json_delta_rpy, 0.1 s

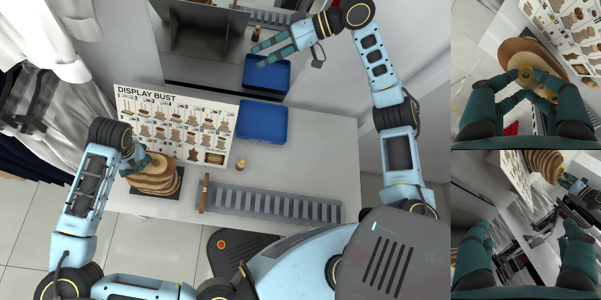R 585 -84 475, 23 74 -64, -52 65 56, 112, tips 19 -66 131, 19 66 131, -19 66 131, -19 -66 131. L 470 335 269, 0 0 -100, 25 -97 0, 17, tips 19 17 130, 19 -17 131, -19 -6 127, -19 5 127. Base. Camera 203 226 1006, 28 -20 -94, -35 -93 9

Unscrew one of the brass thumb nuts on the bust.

{"left": {"position": {"x": 0.2, "y": 1.3, "z": -0.9}, "rotation": {"roll": 0.0, "pitch": -0.4, "yaw": -1.0}, "grip": 0.03, "thumb": {"thumb_x": 0.0, "thumb_y": 9.0, "thumb_z": 3.0}, "index": {"index_x": 0.0, "index_y": -14.0, "index_z": 6.0}, "middle": {"middle_x": 0.0, "middle_y": -7.0, "middle_z": 4.0}, "ring": {"ring_x": 0.0, "ring_y": 7.0, "ring_z": 4.0}}}
